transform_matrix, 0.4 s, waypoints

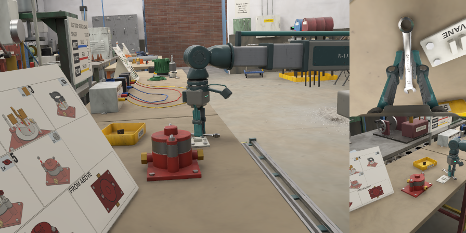R 688 82 16, 0 0 -100, 48 88 0, 12. Base. Camera 829 1253 302, -5 -98 -20, -100 7 -5
matrix: -0.879 0.478 0.000 0.688 0.478 0.879 0.001 0.082 0.001 0.001 -1.000 0.016; gripper: 0.012
base: 0.000 0.000 0.000

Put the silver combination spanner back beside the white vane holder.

gripper: 0.027
